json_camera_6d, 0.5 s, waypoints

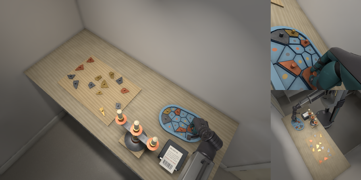R 337 225 936, -1 49 87, 12 -87 48, 6, tips 15 35 122, 23 55 121, 6 57 123, -8 30 73, -17 31 65. Base. Camera 971, 1 -49 -87
{"arm": {"position": [0.337, 0.225, 0.936], "rotation": [-0.993, -0.108, 0.053, 0.120, -0.867, 0.484], "gripper": 0.006, "thumb": [0.015, 0.035, 0.122], "index": [0.023, 0.055, 0.121], "middle": [0.006, 0.057, 0.123], "ring": [-0.008, 0.030, 0.073], "little": [-0.017, 0.031, 0.065]}, "base": [0.000, 0.000, 0.000]}

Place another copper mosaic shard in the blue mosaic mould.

{"arm": {"position": [0.337, 0.229, 0.944], "rotation": [-0.993, -0.108, 0.054, 0.120, -0.867, 0.484], "gripper": 0.000, "thumb": [0.015, 0.040, 0.120], "index": [0.023, 0.054, 0.121], "middle": [0.006, 0.053, 0.122], "ring": [-0.008, 0.029, 0.072], "little": [-0.017, 0.031, 0.065]}, "base": [0.000, 0.000, 0.000]}
